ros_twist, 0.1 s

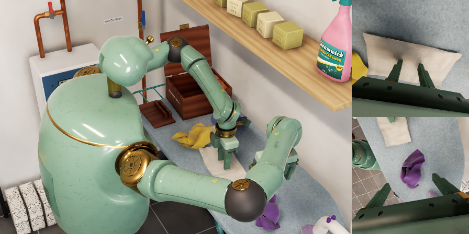R 450 -290 1019, 1 20 -98, 100 -9 -1, 110. L 446 -39 898, -1 -1 -100, -10 -99 1, 40. Base. Camera -233 -1173 2016, 33 75 -58, 91 -41 -1

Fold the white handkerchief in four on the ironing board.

right_twist: {linear: {x: 0.000, y: 0.000, z: 0.000}, angular: {x: 0.00, y: 0.00, z: 0.00}}
right_gripper: {position: 0.110}
left_twist: {linear: {x: 0.008, y: -0.004, z: -0.010}, angular: {x: 0.00, y: 0.00, z: 0.00}}
left_gripper: {position: 0.040}
cmd_vel: {linear: {x: 0.000, y: 0.000}, angular: {z: 0.00}}
